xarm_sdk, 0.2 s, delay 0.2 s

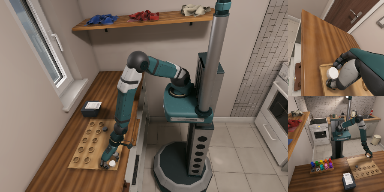R 442 392 27, 0 0 -100, 72 70 0, 45, tips 15 17 124, 21 76 125, 4 77 125. Base. Camera 118 817 870, 16 -76 -62, -99 -13 -10
arm.set_servo_cartesian([442.5, 391.8, 26.5, -179.9, 0.0, 134.1])
arm.set_gripper_position(395)
arm.move_thumb(15.2, 16.8, 124.1)
arm.move_index(21.0, 76.2, 125.1)
arm.move_middle(4.3, 76.6, 125.4)
base.move(0.0, 0.0, 0.0)

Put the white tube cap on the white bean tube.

arm.set_servo_cartesian([442.3, 391.7, 26.2, -179.8, 0.1, 134.1])
arm.set_gripper_position(310)
arm.move_thumb(15.2, 20.8, 124.1)
arm.move_index(21.0, 72.2, 125.1)
arm.move_middle(4.3, 70.5, 125.4)
